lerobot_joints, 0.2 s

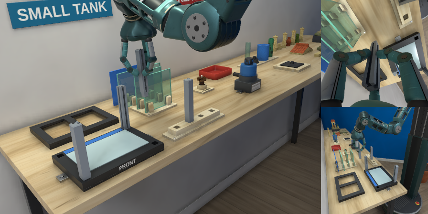R joints 2 23 93 -36 -95 -125, 523 -81 1014, -1 0 -100, -39 92 0, 15, tips 0 -18 151, 12 7 149, -14 8 150. Torso joints 828. Base. Camera -63 489 1238, 62 -68 -38, -75 -66 -6
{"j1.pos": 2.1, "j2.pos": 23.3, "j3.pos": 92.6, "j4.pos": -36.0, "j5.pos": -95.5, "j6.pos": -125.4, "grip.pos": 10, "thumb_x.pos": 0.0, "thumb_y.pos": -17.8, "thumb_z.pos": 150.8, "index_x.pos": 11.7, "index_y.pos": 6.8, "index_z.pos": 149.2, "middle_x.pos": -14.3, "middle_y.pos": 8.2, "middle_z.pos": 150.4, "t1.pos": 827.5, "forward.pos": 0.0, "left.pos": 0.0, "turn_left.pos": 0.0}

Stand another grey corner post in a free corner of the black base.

{"j1.pos": -3.3, "j2.pos": 28.7, "j3.pos": 82.9, "j4.pos": -37.4, "j5.pos": -94.8, "j6.pos": -118.6, "grip.pos": 0, "thumb_x.pos": 0.0, "thumb_y.pos": -9.0, "thumb_z.pos": 147.0, "index_x.pos": 2.9, "index_y.pos": 0.9, "index_z.pos": 143.9, "middle_x.pos": -2.3, "middle_y.pos": 0.3, "middle_z.pos": 143.4, "t1.pos": 827.5, "forward.pos": -0.2, "left.pos": 0.0, "turn_left.pos": 0.0}
